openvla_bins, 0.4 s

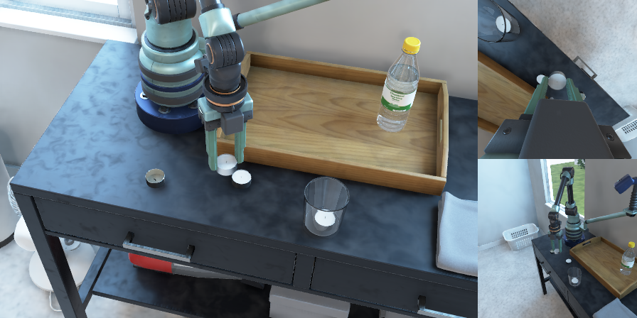R -22 0 1055, -1 69 73, -93 26 -26, 37. Camera 1673, 1 -68 -73

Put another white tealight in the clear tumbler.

198 139 118 129 100 98 98
